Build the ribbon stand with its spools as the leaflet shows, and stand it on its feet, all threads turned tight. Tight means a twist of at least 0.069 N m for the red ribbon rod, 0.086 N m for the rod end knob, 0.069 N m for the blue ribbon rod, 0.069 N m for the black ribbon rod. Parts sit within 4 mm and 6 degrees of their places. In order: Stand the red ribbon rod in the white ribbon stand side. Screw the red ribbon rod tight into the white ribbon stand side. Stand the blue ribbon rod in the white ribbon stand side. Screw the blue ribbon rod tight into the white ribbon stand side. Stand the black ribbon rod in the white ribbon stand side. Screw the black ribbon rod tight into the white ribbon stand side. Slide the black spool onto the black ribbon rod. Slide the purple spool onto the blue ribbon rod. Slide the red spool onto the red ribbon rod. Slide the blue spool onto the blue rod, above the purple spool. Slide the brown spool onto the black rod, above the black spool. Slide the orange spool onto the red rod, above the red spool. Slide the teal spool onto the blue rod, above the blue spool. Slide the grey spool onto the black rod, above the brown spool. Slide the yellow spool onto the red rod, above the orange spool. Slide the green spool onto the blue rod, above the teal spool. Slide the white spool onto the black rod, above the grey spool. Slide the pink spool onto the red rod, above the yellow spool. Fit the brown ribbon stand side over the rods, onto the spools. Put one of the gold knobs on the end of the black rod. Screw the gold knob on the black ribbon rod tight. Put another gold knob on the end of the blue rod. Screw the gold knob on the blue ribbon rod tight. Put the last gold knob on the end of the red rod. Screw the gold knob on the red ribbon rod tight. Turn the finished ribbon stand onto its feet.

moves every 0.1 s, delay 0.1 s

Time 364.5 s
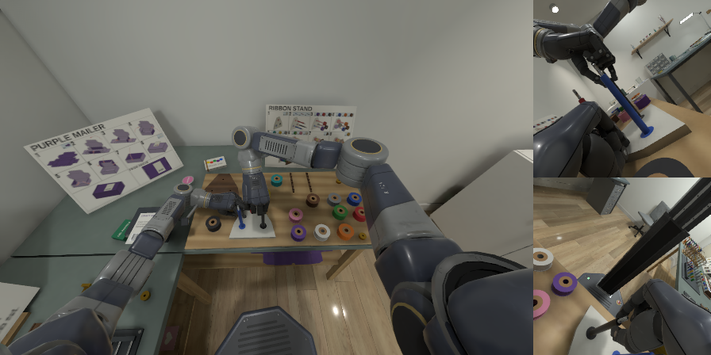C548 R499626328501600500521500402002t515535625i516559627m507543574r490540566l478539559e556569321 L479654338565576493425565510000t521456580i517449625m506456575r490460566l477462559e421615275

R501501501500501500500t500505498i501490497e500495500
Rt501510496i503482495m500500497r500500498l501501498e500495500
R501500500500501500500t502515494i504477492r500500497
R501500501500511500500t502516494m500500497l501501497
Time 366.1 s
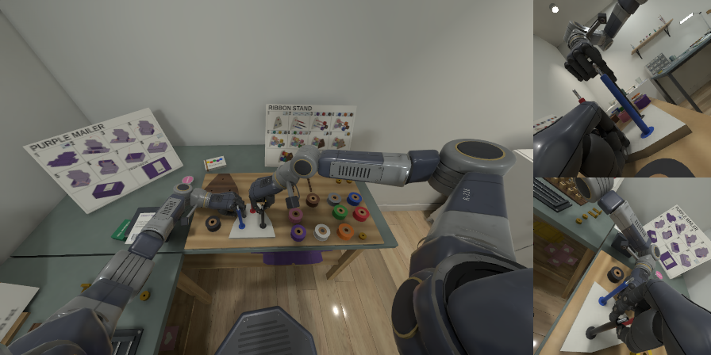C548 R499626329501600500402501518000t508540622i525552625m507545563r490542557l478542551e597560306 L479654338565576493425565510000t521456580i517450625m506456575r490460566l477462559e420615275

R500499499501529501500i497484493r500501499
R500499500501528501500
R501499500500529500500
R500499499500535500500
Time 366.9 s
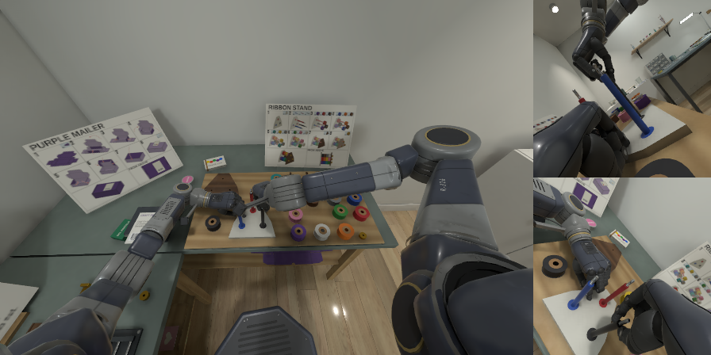C548 R499626328500600500460500592000t506539622i523552625m507545563r490542556l478542551e586557313 L479653338565576493425565510000t521456580i517450625m506456575r490460566l477462559e420615275

R499499499501555499500e440518517 Li500502499
R499499498500540499500
R499499498499518499500
hold
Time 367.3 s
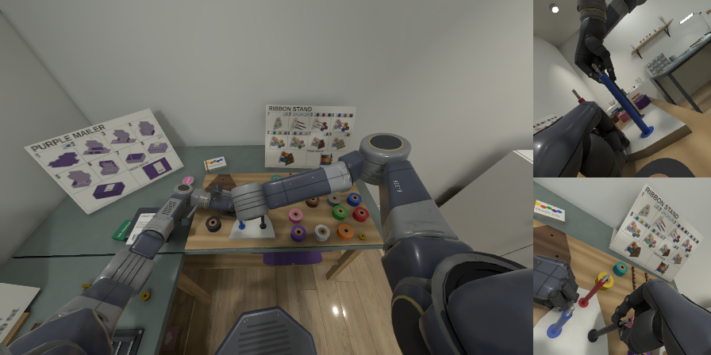C548 R499627329499600501532499595000t504540621i523551625m507545563r490542556l478542551e566565320 L479655338565576493425565510000t521456580i517449625m506456575r490460566l477462559e421615276

hold
R500499499t512512497r500501500
Rt511509498i496488495m500500501r500500501l500500501
R500499499499496499500t511501501i495498498m500499505r500498503l501498503
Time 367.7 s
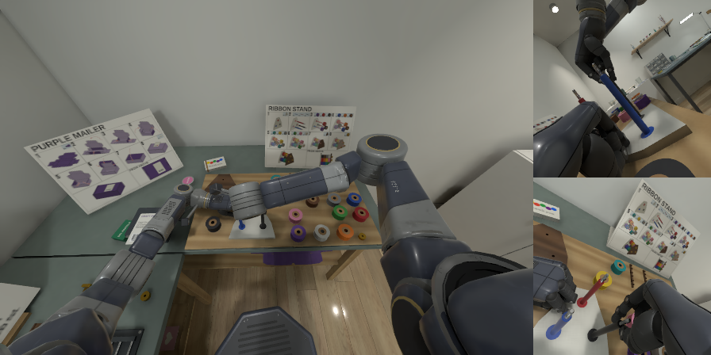C548 R499627328500600501536500593000t504541621i523551625m507545563r490543556l478542551e564566320 L479655338565576493425565510000t521456580i517449625m506456575r490460566l477462559e421615276

R500499499499477499500t510493502i495508500m500498508r500498505l501497505e520489497
R500499499499457500500t510493502i498510500m500500506r500498508l500498504e542482491 Li500502499
R501500499500447500500t510494501i498509499m499500506r500499507l500499503
R502500499500446500500t506496501i498506500m499500502l500500502e554483478
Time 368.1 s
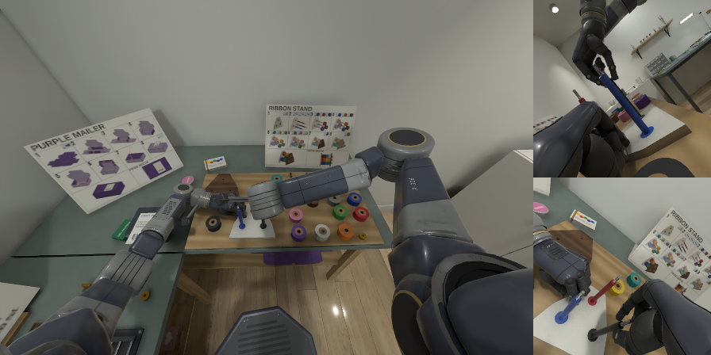C547 R498626328500600500492500600005t513532624i516560625m507543570r490540563l478539555e573561319 L479654338565576493425565510000t521456580i517449625m506456575r490460566l477462559e421615276

R502500499499450500500t502499500i499502500m500500502
R501500500499454500500t499500500m500500502l500500502e532479480
R500501500499460501500t498501500i500499500e519471485
R500500501499468501500l500500502e506471491
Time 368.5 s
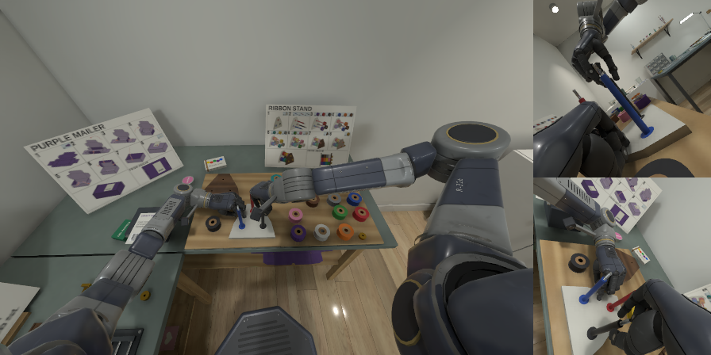C547 R499627328502600500427501568009t516530624i515564625m506543573r490540566l478539558e592553310 L479654338565576493425565510000t521456580i517449625m506456575r490460566l477462559e420615276

R501499501500473501500l501500502
R501499501500475501500
R501500502499474501500e505509499
R500500501500472500500
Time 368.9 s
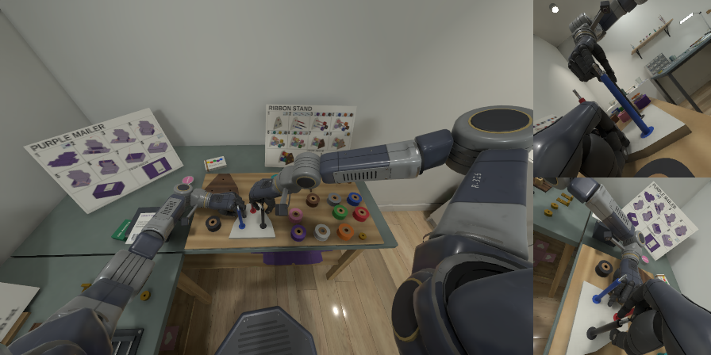C547 R499626328501600500406501533008t515530625i515563625m506543574r490540566l479539560e594545307 L479654338565576493425565510000t521456580i517449625m506456575r490460566l477462559e420615276

R499500500500470500500
R500500499499469500500
R500500500500462500500e489532509
R500501500500452500500
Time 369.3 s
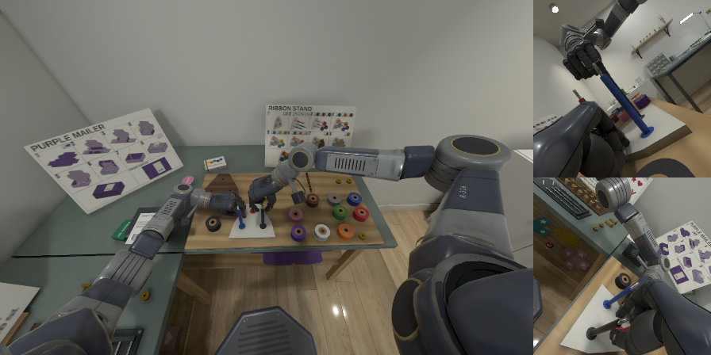C547 R499626328501600500401501487008t515530625i515563625m506543574r490540566l479539560e595558308 L479654338565576493425565510000t521456580i517449625m506456575r490460566l477462559e420615276

R500501500500446500500e463517520
R500500500500445500500
R500500500500445500500e448503520
R500501500500445499500
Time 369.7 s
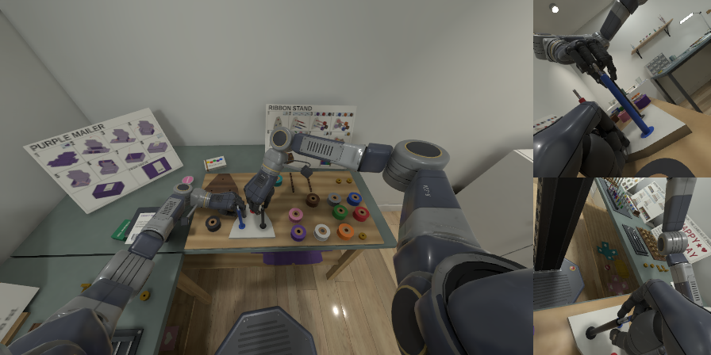C548 R499626328500600500432500426008t515530625i515563625m506543574r490540566l479539560e581566315 L479654338565576493425565510000t521456580i517449625m506456575r490460566l477462559e420615275

R500500500501446499500e446492513
R500500500501446499500
R501499501501462499500
R501500501500484499500
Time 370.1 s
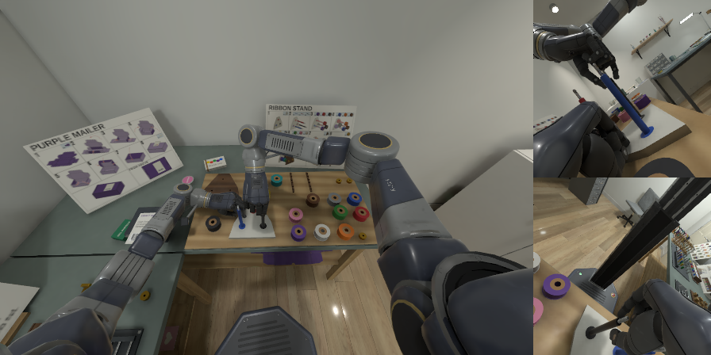C548 R498626328499600499515500401008t515530625i515563625m506543574r490540566l479539560e560565321 L479654338565576493425565510000t521456580i517449625m506456575r490460566l477462559e421615275

hold
R501501500501500499500
hold
hold
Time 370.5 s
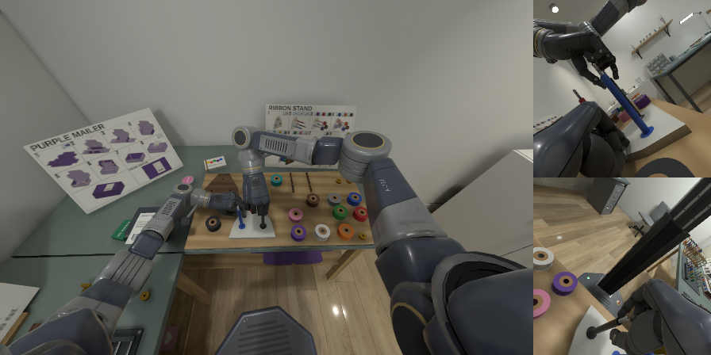C548 R498626328500600500522500402008t515530625i515563625m506543574r490540566l479539560e556565321 L479654338565576493425565510000t521456580i517449625m506456575r490460566l477462559e420615275

hold
Re501508499
Re500513499
Rt500506500i500496500
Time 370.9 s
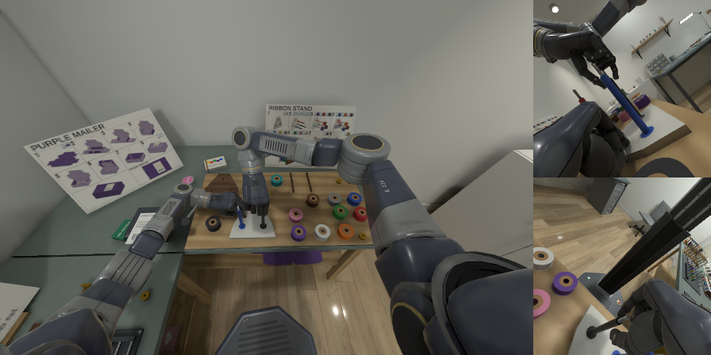C548 R499626328500600500522500402008t515530625i515563625m506543574r490540566l479539560e556566321 L479654338565576493425565510000t521456580i517449625m506456575r490460566l477462559e421615275

hold
Rt500506500i500496500
R501500500500501500500t500506500i501495500e501495500
Rt500502500i500499500e499491501
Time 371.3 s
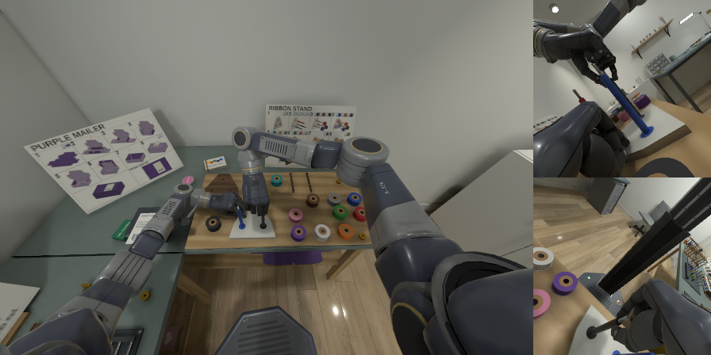C548 R499627328500600500522500402002t515535625i515560625m506543574r490540566l479539560e556568321 L479654338565576493425565510000t521456580i517449625m506456575r490460566l477462559e421615275

R501500500500501500500t501507498i501494498m500500499r500500499l500500499
Rt501513495i502488495m500500497r500500497l500500497 Li500503498
R501500500500501500500t502517493i503483493
R501500500500511500500m500500497r500500497l501500497e507497500
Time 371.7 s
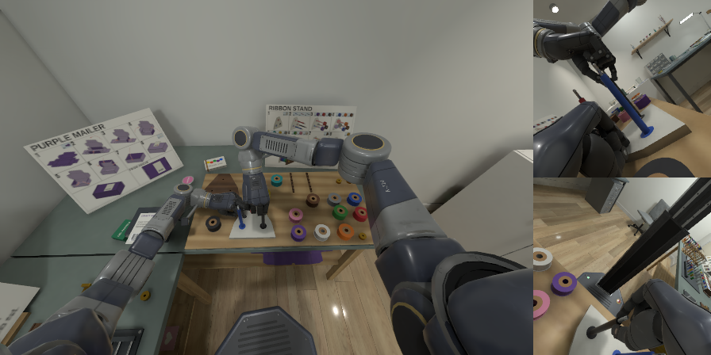C548 R499626328501600500520500402000t515537625i516559625m506544573r490540565l479539559e556566321 L479654338565576493425565510000t521456580i517449625m506456575r490460566l477462559e421615275

R501500500500530500500t502517494i503483494m500500497r500500497l501501497
R502500501501546501500i503484494m500500497r500500497
R502500500500552501500m500500497r500500497l500500498
R501500500500554501500m500500497r500500497l500500498
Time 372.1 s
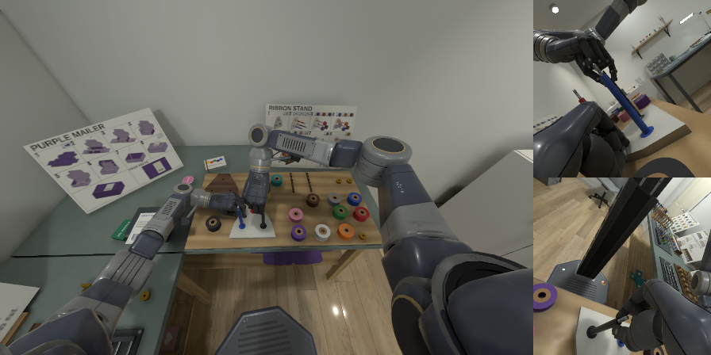C548 R499626328501600501470501405000t514537624i517558625m506544569r490540561l479540555e566567320 L479654338565576493425565510000t521456580i517449625m506456575r490460566l477462559e421615275

R501500500500555501500e551504481
R501500500500554501500t505517493m500500497r500501498l500501498
R501500499500554500500e541489479
R500499499501550501500m500500497
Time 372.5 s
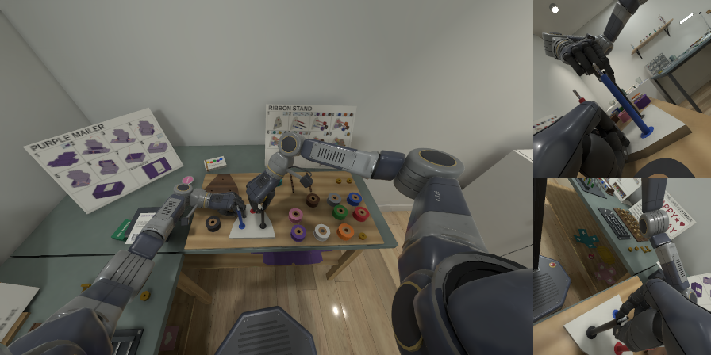C548 R499627328501600500410501457000t513538624i517558625m506544566r490540558l479540552e588569312 L479654338565576493425565510000t521456580i517449625m506456575r490460566l477462559e420615275

R500499499501541501500t506518494m500501498r499501499l500501499e520475488
R500500499500535501500
R499500499500532500500
R499499499501529500500t507518493m500500499r500502499e493460501
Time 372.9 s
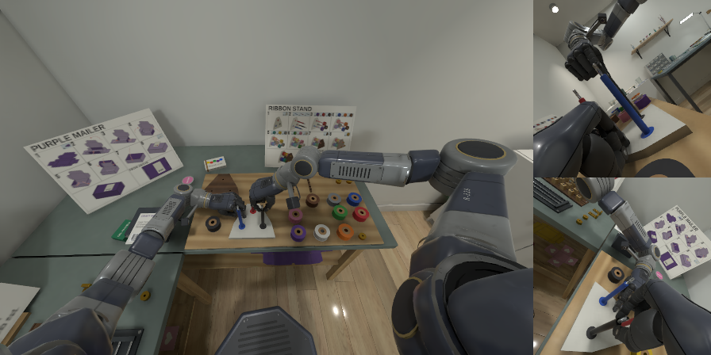C548 R499627329501600500402501518000t513537624i517557625m506545563r490541557l478541551e597559306 L479654338565576493425565510000t521456580i517450625m506456575r490460566l477462559e420615275

R499500499501527500500
R499500498500526500500
R498500498500527500500e493501506
R498500499501532500500
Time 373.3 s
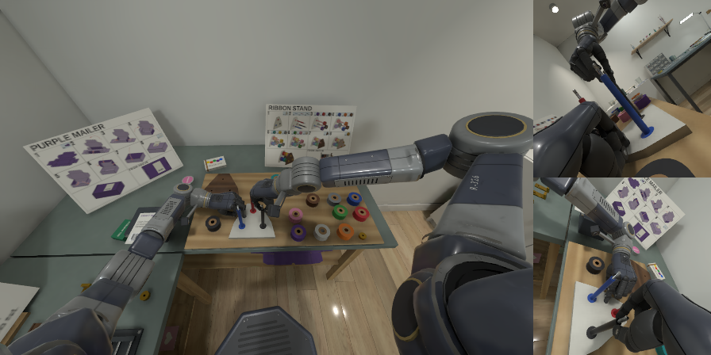C548 R499626328501600499417501556000t513537624i517558625m506545563r490543556l478541551e595547307 L479654338565576493425565510000t521456580i517450625m506456575r490460566l477462559e420615275

R498499499501539500500t508518494
R497499500501545500500e467521521 Li500502499
R497499500501550500500 Li500502499
R497499500501553499500e443518523 Li500502499
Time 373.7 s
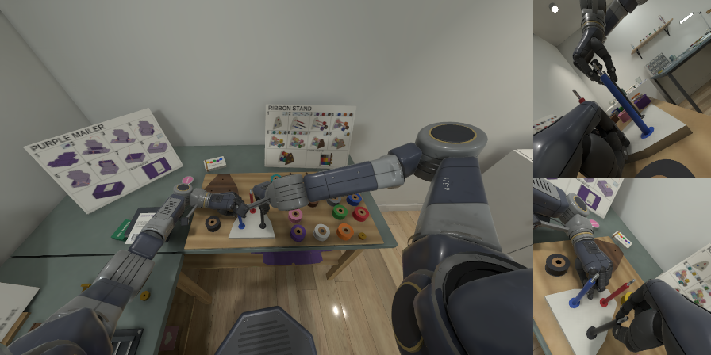C548 R499627328500600499466501594000t513537624i517557625m506545563r490543556l478541551e586555313 L479654338565576493425565510000t521456580i517450625m506456575r490460566l477462559e420615275

R497500500501555499500t508519493i501486495e440517519
R497499500501544499500
R498499500501522499500 Li500501499
R499500501501506499500
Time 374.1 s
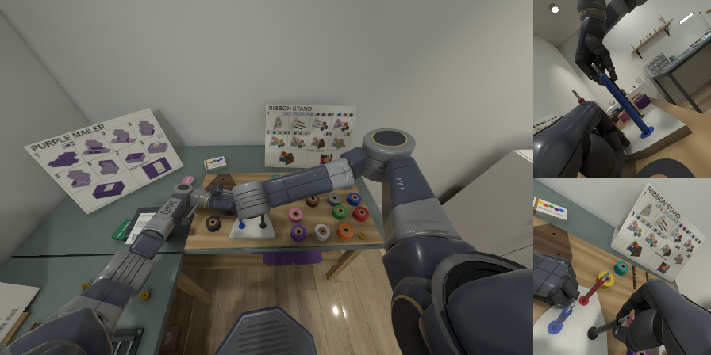C547 R499626328500600500534501594000t514537624i516558625m506545562r490543556l478541551e566563321 L479654338565576493425565510000t521456580i517449625m506456575r490460566l477462559e421615276

Li500502499
hold
R500500500500500500500
hold
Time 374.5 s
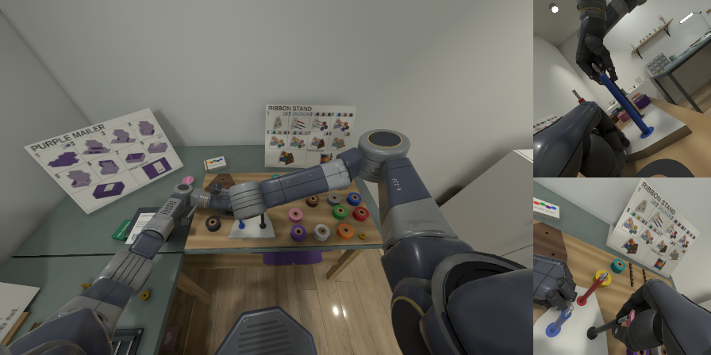C547 R499627328500600500536500593000t515537624i516558625m506545562r490543556l478541551e564563321 L479654338565576493425565510000t521456580i517449625m506456575r490460566l477462559e420615276

hold
hold
R498499502t504512496i501490497
R498499503501495499500t501503499i500498499
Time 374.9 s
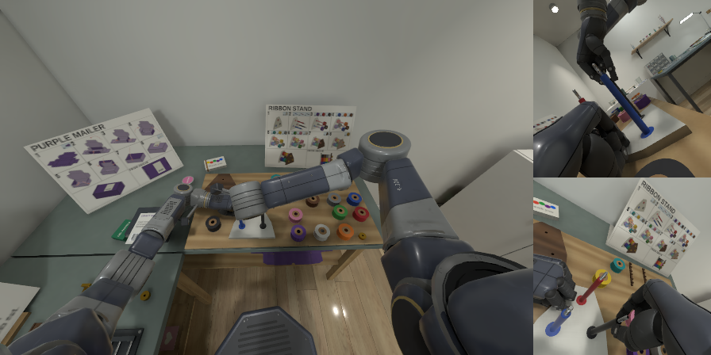C547 R499627328500600500536500593000t516537624i516558625m506545562r490543556l478541551e564564321 L479654338565576493425565510000t521456580i517449625m506456575r490460566l477462559e420615276

R498500503501476499500t500499500i500501500e520489497 L502511498
R498500502500456500500t500498500i500502500 Li500501499
R500500501500447500500t501498500i500504500e553483483 Li500502499
R502500500500446500500t501497500e553481478 Le502501500
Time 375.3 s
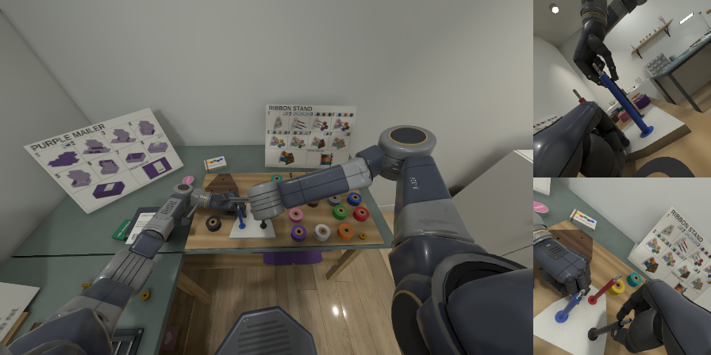C547 R499627328500600500503500600003t515535625i516560625m506545562r490543556l478541551e573560319 L479654338565576493425565510000t521456580i517449625m506456575r490460566l477462559e421615276

R502499500500450500500i499502500
R501499500500453500500e532479480
R500500500500459500500t500498500m500499505r500499502l500499501e515470486
R500500501500468501500t499499500m500499504r500498506l500498505e504469491 L502512498
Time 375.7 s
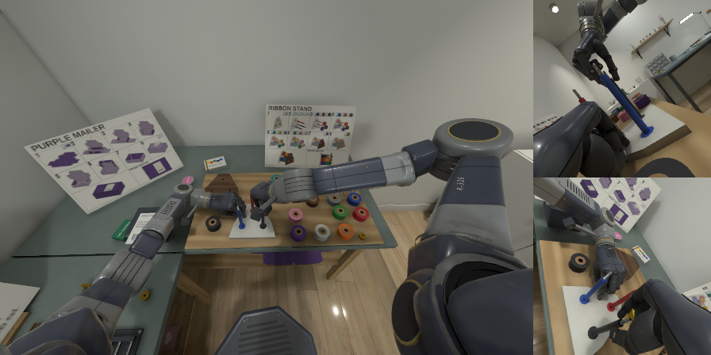C547 R499627328501600499433501574007t516532625i515563625m506545562r490543556l478541551e591552310 L479654338565576493425565510000t521456580i517449625m506456575r490460566l477462559e420615276

R501500502500474501500m500499508r500499504l500499504
R501499502501476501500m500500505r500499503l500499503
R501499502501476500500r500500502l501500502e504506499 Li500503498
R500500501500473500500m500500502 Li500504498
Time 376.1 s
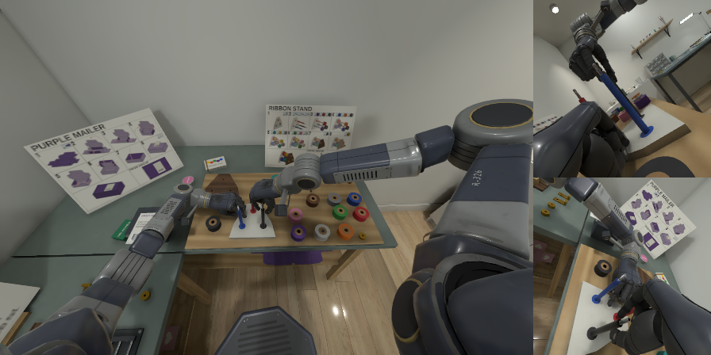C547 R499627328501600500408501540007t515531625i515563625m507543570r490541561l478540555e593542307 L479654338565576493425565510000t521456580i517448626m506456575r490460566l477462559e421614276

R500501500499471500500m500500502r500500502l501500502e509539502
R500500500499470500500m500500502r500500502l500500502
R500500500500466500500m500500502r500500502e494534506
R500501499500457500500m500500502r500500502l500500502e480531513
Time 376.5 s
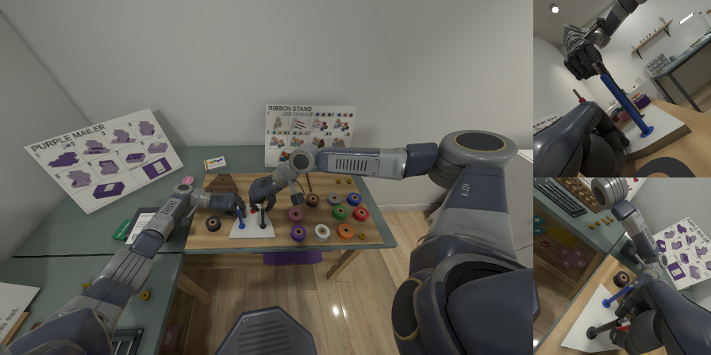C547 R499627329501600500400501492007t515531625i515563625m507543572r490541564l479539558e595556308 L479654338565576493425565510000t521456580i517449625m506456575r490460566l477462559e420614276

R500500500500449500500e467521519
R500500500500445500500r500499501
R499500500500445500500e450507521
R500500500500445499500
